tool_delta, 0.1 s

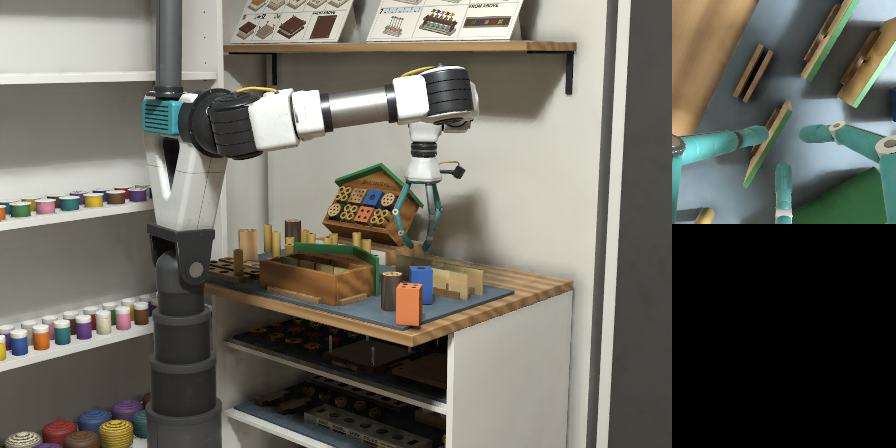R 196 428 2130, -1 100 0, -69 -1 -73, 32, tips 0 -22 199, 19 11 200, -19 11 199. Base. Camera 1370, 0 18 98, 100 0 0

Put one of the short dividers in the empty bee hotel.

R502497509501500500501i500500500m500500500 B500500500
